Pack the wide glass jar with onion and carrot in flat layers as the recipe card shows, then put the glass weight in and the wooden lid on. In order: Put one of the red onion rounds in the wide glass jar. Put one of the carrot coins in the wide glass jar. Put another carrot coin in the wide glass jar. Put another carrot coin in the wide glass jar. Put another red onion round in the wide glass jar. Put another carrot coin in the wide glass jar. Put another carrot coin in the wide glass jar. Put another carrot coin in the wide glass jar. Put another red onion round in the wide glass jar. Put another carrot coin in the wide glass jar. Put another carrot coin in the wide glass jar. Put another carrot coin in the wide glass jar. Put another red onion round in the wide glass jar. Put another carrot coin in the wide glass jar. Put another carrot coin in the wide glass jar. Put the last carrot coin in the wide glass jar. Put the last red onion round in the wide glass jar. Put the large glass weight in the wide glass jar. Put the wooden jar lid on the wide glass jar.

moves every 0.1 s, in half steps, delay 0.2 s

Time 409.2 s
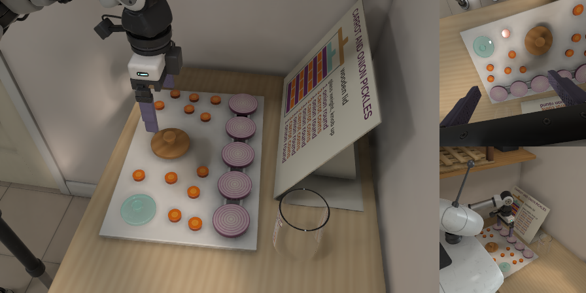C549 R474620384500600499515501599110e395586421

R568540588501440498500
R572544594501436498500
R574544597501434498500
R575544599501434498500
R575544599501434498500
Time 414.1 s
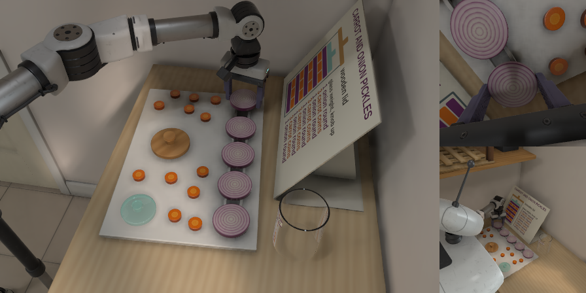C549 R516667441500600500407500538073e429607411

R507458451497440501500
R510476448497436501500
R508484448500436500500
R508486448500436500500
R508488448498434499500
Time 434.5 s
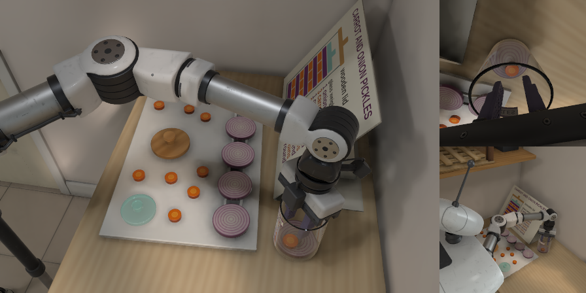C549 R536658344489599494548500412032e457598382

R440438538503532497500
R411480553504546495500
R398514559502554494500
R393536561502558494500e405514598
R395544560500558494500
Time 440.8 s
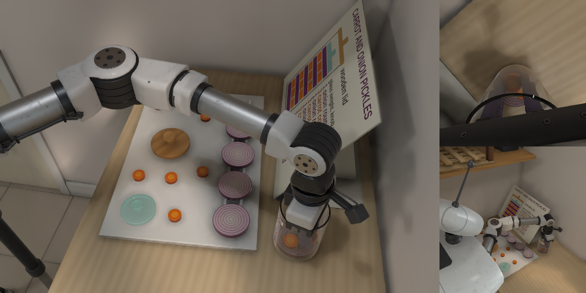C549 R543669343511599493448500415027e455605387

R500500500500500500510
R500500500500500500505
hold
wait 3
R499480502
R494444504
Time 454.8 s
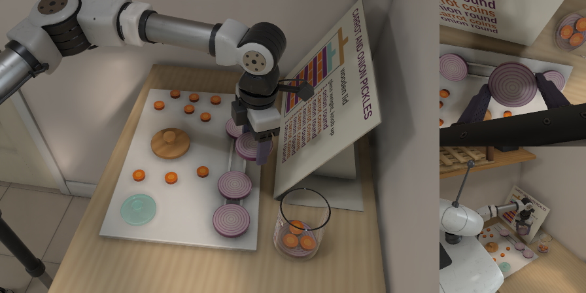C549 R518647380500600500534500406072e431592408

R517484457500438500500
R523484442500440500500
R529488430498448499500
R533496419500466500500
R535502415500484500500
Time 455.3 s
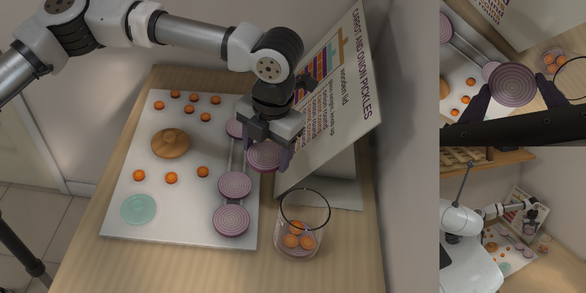C549 R523643368500600500579500438072e437588402

R531504426
R524504445
R513504471
hold
R500500500
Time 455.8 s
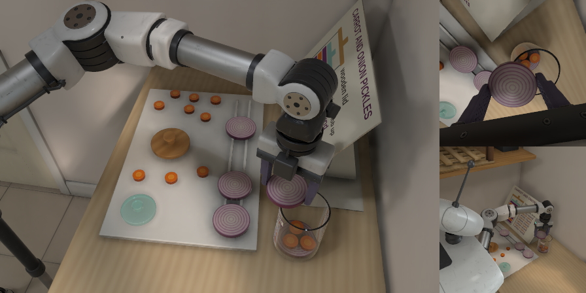C549 R531643350500600500585500447072e448587391

hold
R500502500
R502518501
R504534501
R502532501
R500518500
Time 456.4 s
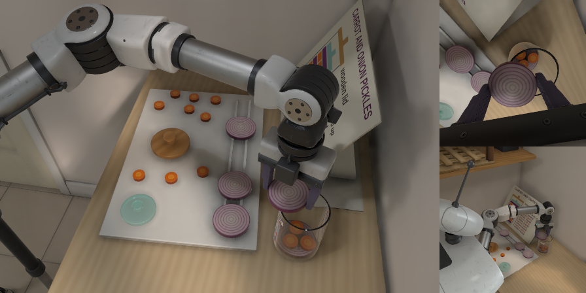C549 R531646350500600500585500447072e449588390

hold
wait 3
R502502501500498500514
hold
hold
R500502500
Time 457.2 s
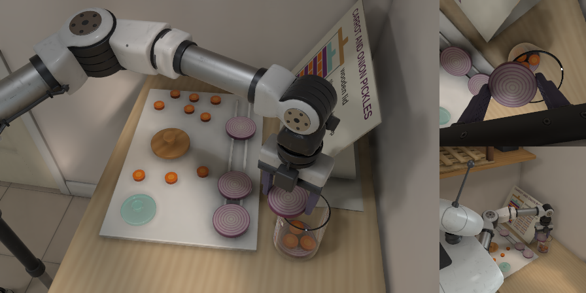C549 R532649350500600500585500448072e450590390

hold
hold
R497500501493500489500
R497498503481500470500
R492496506470500453500
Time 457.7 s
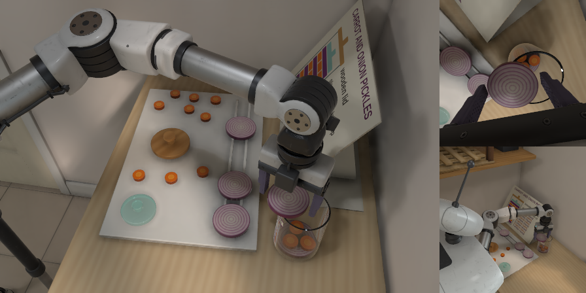C549 R532649350500600500586500448086e450590390

R490494505466500445500e401550598
R490494503463502444500e395566590
R493494502463502442500e393582579
R492494504463500442500
R493492502463500442500
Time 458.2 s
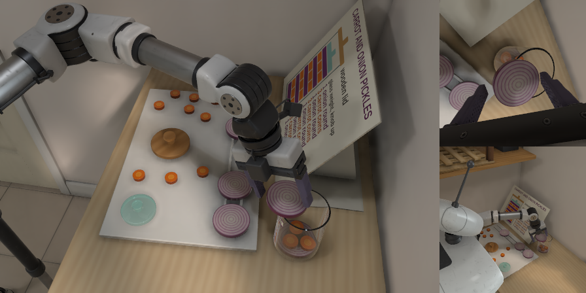C549 R530648351538590477577456453086e429599411

R492494504463502444500
R492492504463502442500
R494492504466500445500
R494494504472500454500
R496496505480500467500
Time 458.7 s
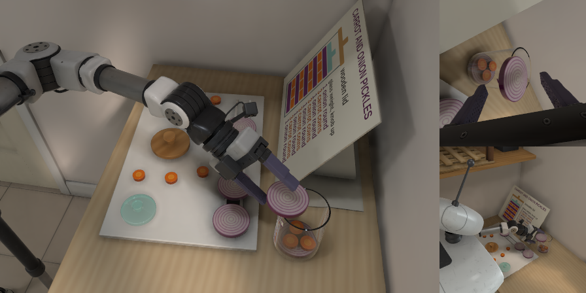C549 R528646352577542453536409478086e400635420

R499498504489498483500
hold
hold
hold
R500502500500500500460
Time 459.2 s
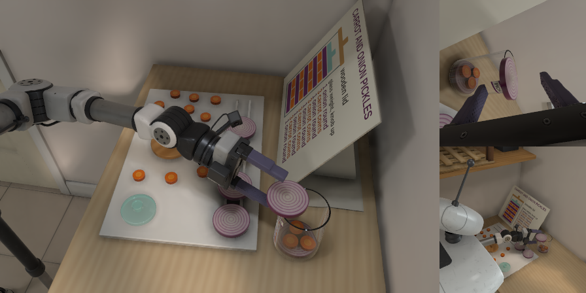C549 R528645352584520449517402490086e395646417

R500500500500500500460
R500500500500500500460
hold
hold
R500500500500500500460
R500500500500500500460
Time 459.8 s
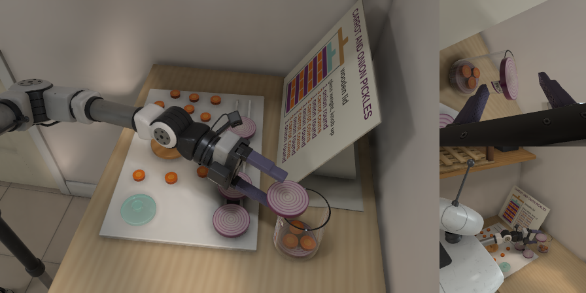C549 R528646352584520449517402490074e395646417

R500500500500500500460
R500500500500500500460
R500500500500500500473
hold
hold
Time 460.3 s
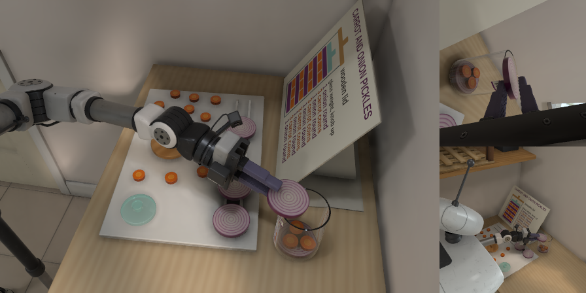C549 R528646352584520449517402490009e395646417

R500490500505502510500e512466515
R500472500517502525500
R505462498526502541500
R513460492532500552500
R519468488535500557500
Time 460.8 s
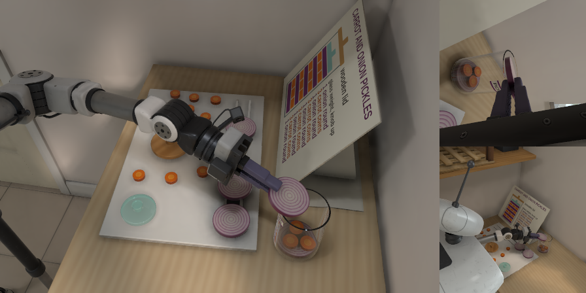C549 R528643353581529450525404485008e397638420

R522474485537498558500
R524478485537498558500
R524480485537500558500
R522482487534500553500
R519484490530500547500
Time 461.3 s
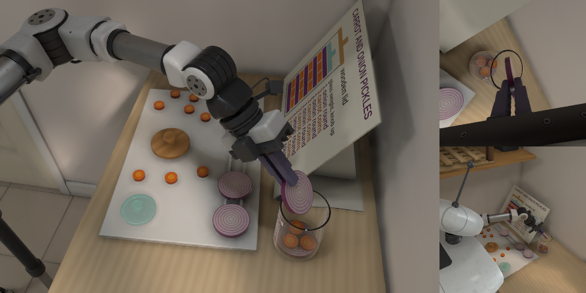C549 R533635350550581469570442458008e428595410

R513488494522500533500
R506494496
hold
hold
R500500500500500500500
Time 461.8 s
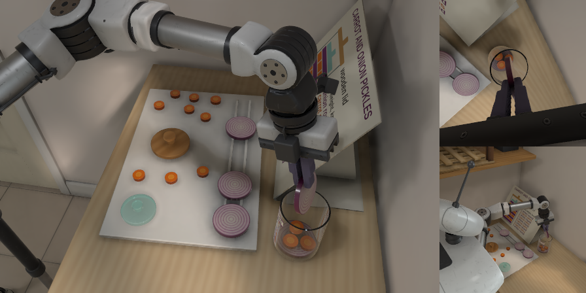C549 R536632347522596486582473450008e442586397

R502512501
R503532499499500497500
R504550499498500495500
R504556499498500495500
R505554498497498497500
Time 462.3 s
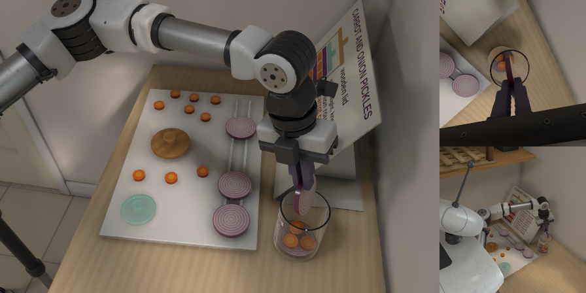C549 R537636347523596485582472450008e442589398

R505552498497498497500
R507552498499500497500
R507552498499500497500
R506548496497500497500
R505546498
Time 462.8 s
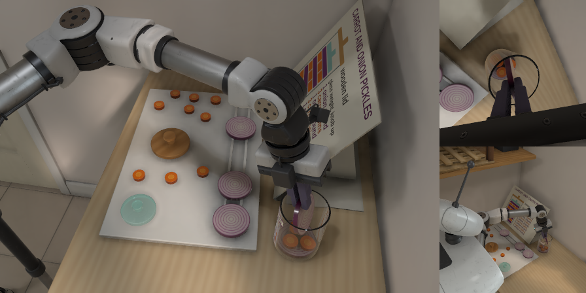C549 R538649347526595484581469451008e442595400

R503532497499500497500
R503516499
hold
hold
hold
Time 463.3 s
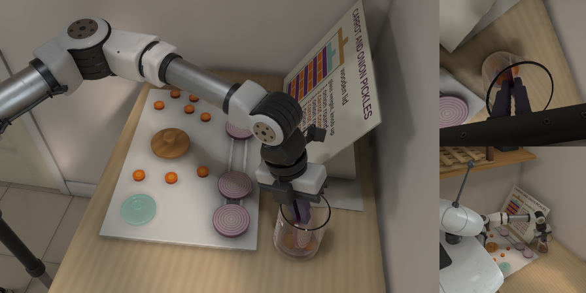C549 R539659346528594482581467451008e442600400

R500500500500500500510
R500500500500500500508
hold
hold
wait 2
R497488501502500501500
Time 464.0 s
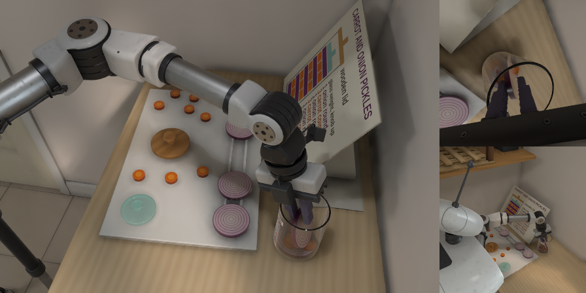C549 R539659346528594482581467451016e442600401

R494464504503500503500
R495446502509500516500
R500442500521500535500
R490442505523500536500
R466440524513500522500
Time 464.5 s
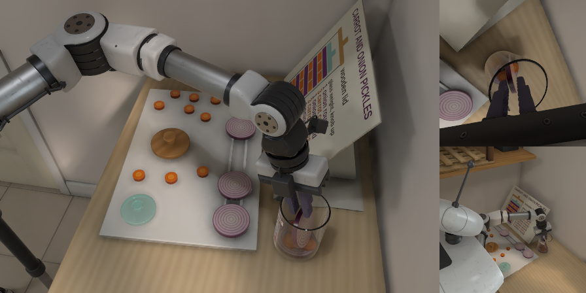C549 R538651347521597487583476450016e447593394

R438458554507500509500
R414490575504500506500
R403522582502500505500
R402538584502500507500
R402544584504500508500
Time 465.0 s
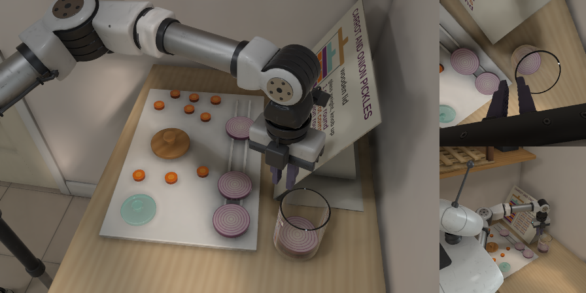C549 R527641356506600497585493448016e441585398

R402548584504500508500
R406552579502500505500e410522555
R415558571501500504500
R433558557
R454554539501500503500
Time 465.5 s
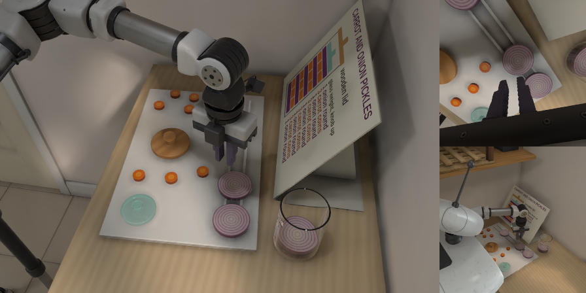C549 R499653380501600499585499448016e412589417

R475538521
R491518507
hold
R500500500
hold
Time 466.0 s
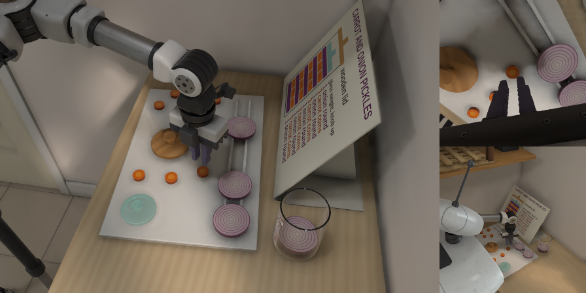C549 R491663387500600500585500448016e406593420

R500506500500500500527
R502516501
R502524501
R502526501
R502528501
R501528503
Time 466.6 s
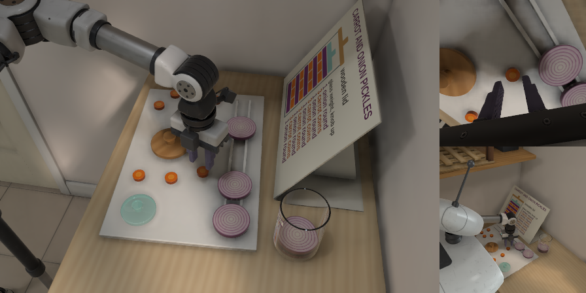C549 R491667387500600500585500448039e406594420

R502528501
R502530501
R502524501
R500512500
hold
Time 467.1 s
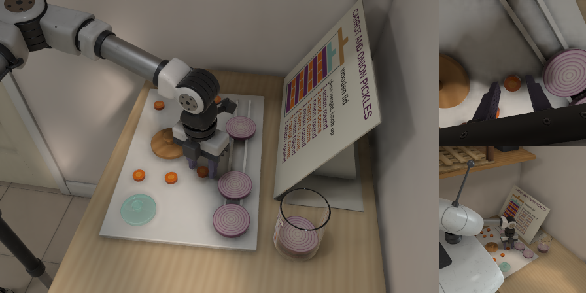C549 R491674387500600500585500448043e408598420

hold
hold
R500500500500500500476
hold
hold
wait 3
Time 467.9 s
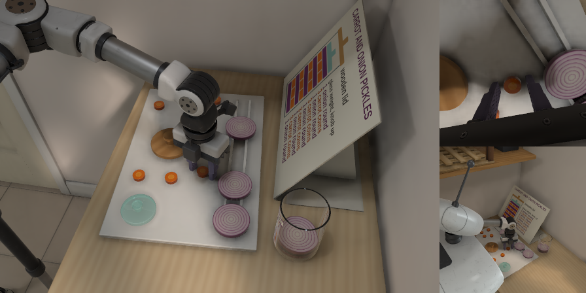C549 R491675387500600500585500448032e408598420

hold
hold
R500482500500500500492
R500452500
R510422491499504502500
R527406473497512501500
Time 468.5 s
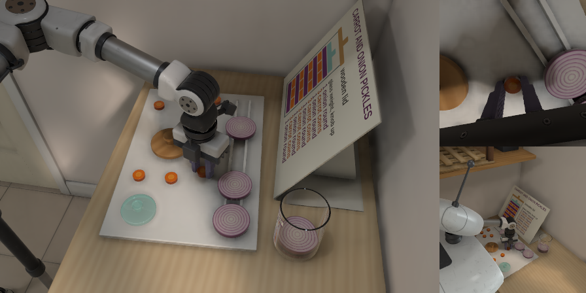C549 R491673387500600500585500448026e407596420

R552412451497524503500
R574432431494534504500
R587448418494540506500
R591454414493542508500
R590456415494540506500
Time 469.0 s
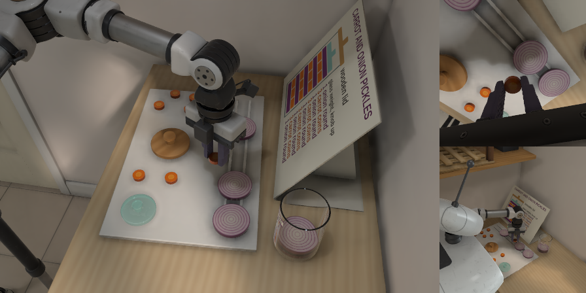C549 R501653378498600497576500435026e418589414

R587460417496536505500
R586472420497528503500
R583488423497516501500
R572500435500508500500
R557504448501502498500
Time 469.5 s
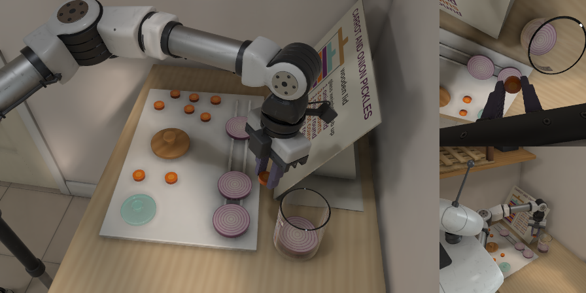C549 R524643356490599494551500414026e446589394

R537504469
R517504487
hold
hold
hold
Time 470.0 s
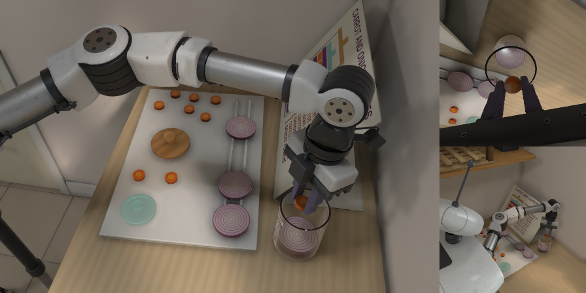C549 R537643344489599494548500412026e458591379

R497524501
R496548499
R496564499
R497566497
R496570499
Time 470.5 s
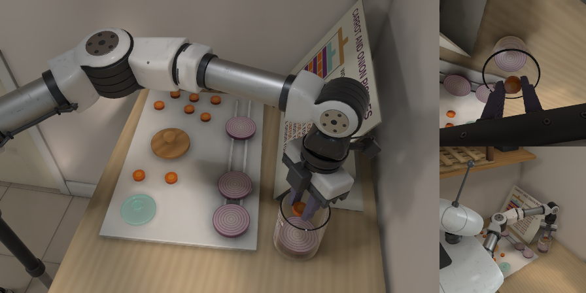C549 R536650344489599494548500412026e457593381

R496568499
R496558499
R496544499
R498526499
hold
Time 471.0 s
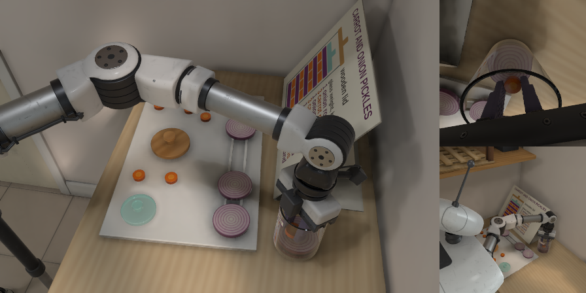C549 R535667344489599494548500412026e457601383

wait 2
R500498500500500500510
R500500500499500502505
hold
R498500499500500500500
hold
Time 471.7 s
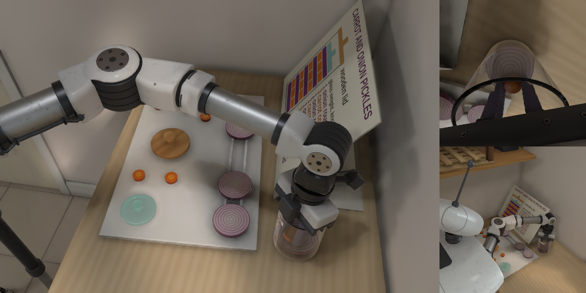C549 R535669344489599494548500412026e457603383

hold
R504480501
R506444502
R508408503
R508388503
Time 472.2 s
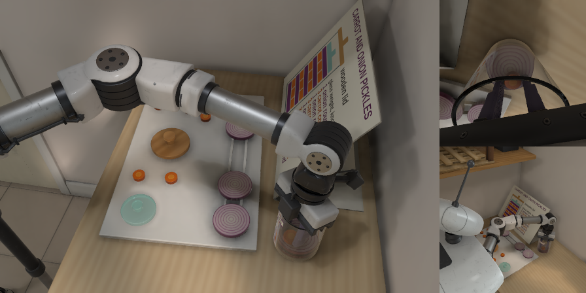C549 R535666344489599494548500412031e457600383

R489396513500510500500
R455422531501524498500
R420458550503538497500e438476578
R402492560504548495500
R394518564502554494500
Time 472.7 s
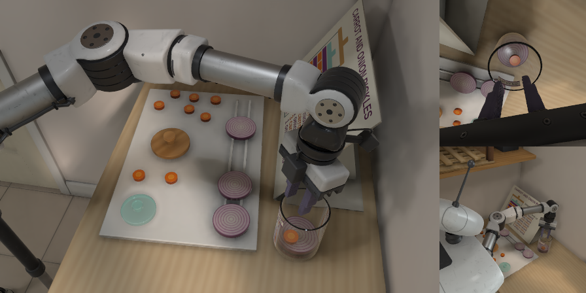C549 R530642348490599496538500407031e450589389

R390530565501556496500
R390534565501556496500
R392534565499556496500
R392536563499556497500
R393536561499554497500
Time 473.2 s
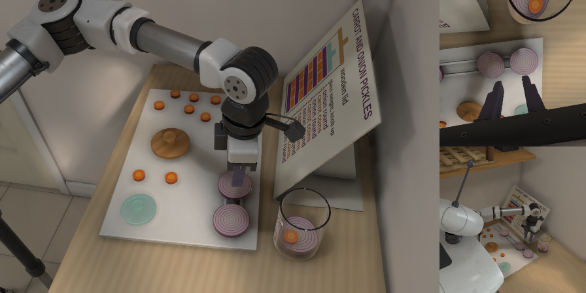C549 R503646365495600501490501400031e424591412

R401540558497548497500
R409550552497540497500
R428552542498526499500
R452550527
R474536514
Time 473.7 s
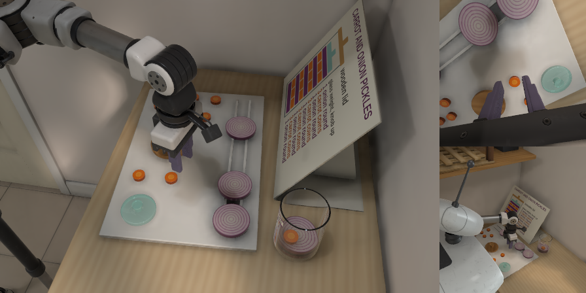C549 R478657380500600500450500413031e395599423

R489518507
R497504501500500500500
hold
hold
R504516501500500500511
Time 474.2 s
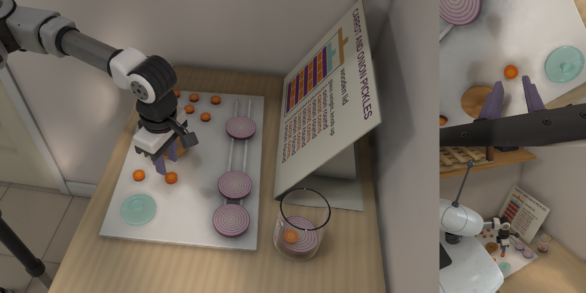C549 R473663382500600500448500414031e391602424

R506532502
R506540502
R504538501
R502536501
R502532501
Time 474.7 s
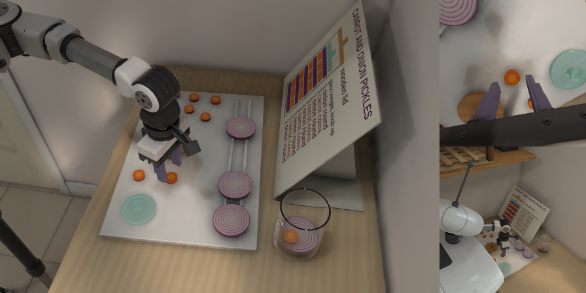C549 R474669383500600500448500415042e392604424

R500520500
hold
R500500500
hold
R500500500500500500476
hold
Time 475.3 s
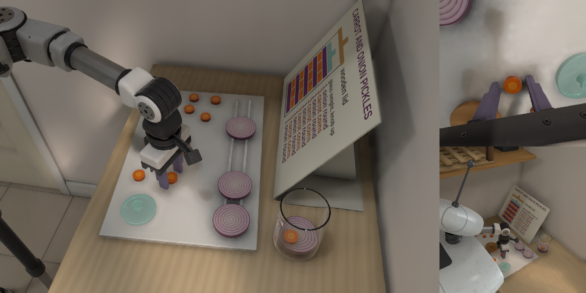C549 R474675383500600500448500414042e393607424

R500500500
hold
hold
hold
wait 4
R500494500
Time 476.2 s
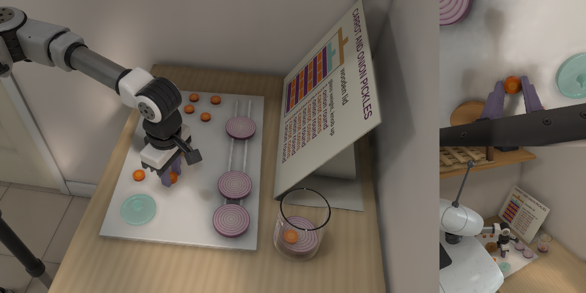C549 R474675383500600500448500414028e393607424

R500468500
R503438497
R524416485e525468494
R549412471499500497500e549464488
R578430454498502495500e580474480
R599450442496502494500e600480470
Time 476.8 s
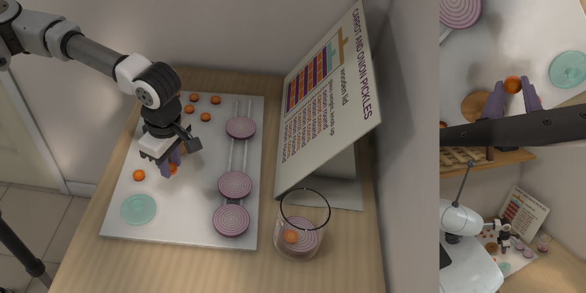C549 R476663382500600500448500414027e395602424

R612462436496500494500e610486461
R615464435496500492500
R613464434495500490500
R613464434495500490500
R610468437496500492500
